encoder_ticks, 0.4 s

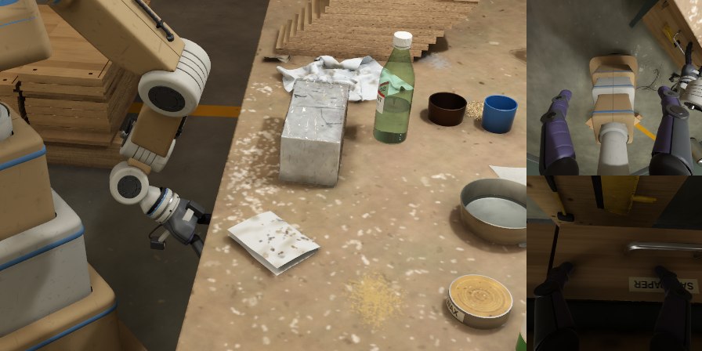R joints 43 22 -129 74 -49 -81 118, 288 -403 63, 56 -56 -61, 71 71 0, 123, tips 0 -70 146, 0 70 146. L joints 104 -13 -95 94 -81 12 -73, 284 -15 386, 0 0 -100, 0 -100 0, 126, tips 0 75 146, 0 -74 147. Torso joints 565. Camera -343 -1235 962, 52 63 -57, 78 -63 2
2532,2298,584,2888,1494,1132,3391,123,0,-70,146,0,70,146,3228,1899,968,3117,1123,2187,1222,126,0,75,146,0,-74,147,565

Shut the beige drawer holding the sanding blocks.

2539,2298,572,2886,1502,1143,3390,108,0,-68,146,0,67,147,3228,1898,968,3115,1124,2187,1221,126,0,75,146,0,-74,147,565
